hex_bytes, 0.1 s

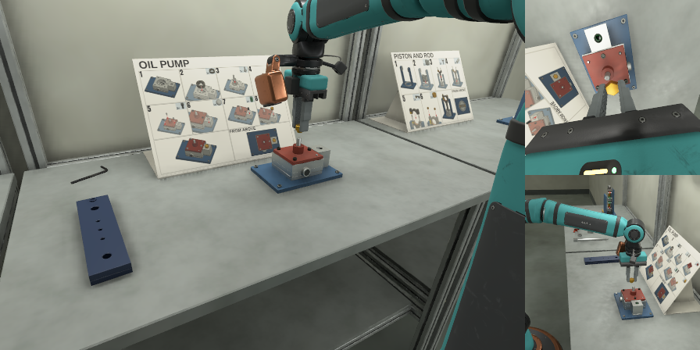R 100 235 747, -1 100 0, 47 0 -88, 21. Camera 375, 2 45 89, 100 -3 0

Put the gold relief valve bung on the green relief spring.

8DA7DA8928088077EFFFB
